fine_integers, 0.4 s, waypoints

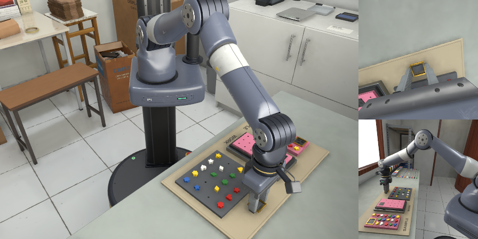R 637 240 848, 0 0 -100, 64 -77 0, 34. Base. Camera 1116 5 1470, -80 6 -59, 8 100 -1
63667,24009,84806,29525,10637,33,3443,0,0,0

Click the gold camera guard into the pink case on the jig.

63192,24421,86946,29525,10636,32,0,2,0,2
